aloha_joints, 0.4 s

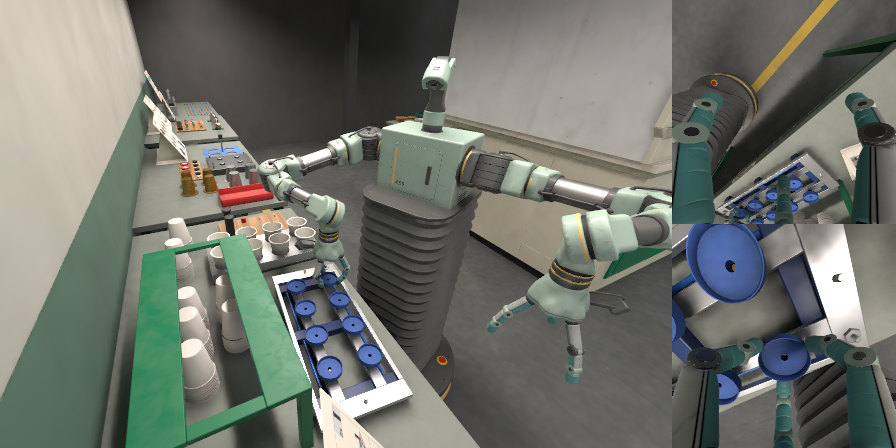R joints 77 30 -94 118 -138 104 51, 397 -93 71, 0 0 -100, -99 -11 0, 55, tips 0 -35 146, 32 17 146, -31 17 146. L joints 109 80 -103 111 -123 115 44, 386 457 219, 0 0 -100, 62 78 0, 142, tips 0 82 147, 71 -41 147, -71 -41 147. Torso joints 387. Base. Camera 972 426 708, -66 -57 -49, -66 75 2
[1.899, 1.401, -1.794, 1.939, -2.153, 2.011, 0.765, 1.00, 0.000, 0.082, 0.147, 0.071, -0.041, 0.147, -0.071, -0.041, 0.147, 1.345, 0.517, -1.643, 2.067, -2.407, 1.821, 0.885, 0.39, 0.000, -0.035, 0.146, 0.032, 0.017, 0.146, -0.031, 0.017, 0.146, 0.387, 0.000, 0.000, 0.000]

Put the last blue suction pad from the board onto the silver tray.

[1.899, 1.402, -1.794, 1.941, -2.154, 2.012, 0.765, 1.00, 0.000, 0.082, 0.147, 0.071, -0.041, 0.147, -0.071, -0.041, 0.147, 1.342, 0.517, -1.645, 2.066, -2.409, 1.819, 0.886, 0.43, 0.000, -0.039, 0.146, 0.035, 0.019, 0.146, -0.034, 0.019, 0.146, 0.387, 0.000, 0.000, 0.000]
